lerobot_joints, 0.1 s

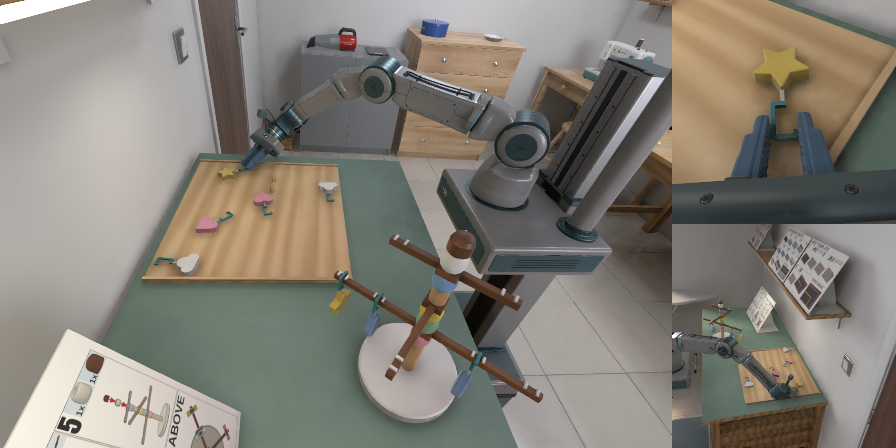R joints 29 75 -9 53 78 62 62, 768 -253 26, 64 53 -56, 64 -76 1, 22. Torso joints 544. Base. Camera 587 721 597, -10 -76 -64, -99 6 8
{"j1.pos": 29.3, "j2.pos": 75.5, "j3.pos": -9.3, "j4.pos": 52.5, "j5.pos": 78.4, "j6.pos": 62.0, "j7.pos": 61.6, "grip.pos": 20, "t1.pos": 543.7, "forward.pos": 0.0, "left.pos": 0.0, "turn_left.pos": 0.0}

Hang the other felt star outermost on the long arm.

{"j1.pos": 29.2, "j2.pos": 74.3, "j3.pos": -9.3, "j4.pos": 53.7, "j5.pos": 78.3, "j6.pos": 62.0, "j7.pos": 61.6, "grip.pos": 0, "t1.pos": 543.7, "forward.pos": 0.0, "left.pos": 0.0, "turn_left.pos": 0.0}
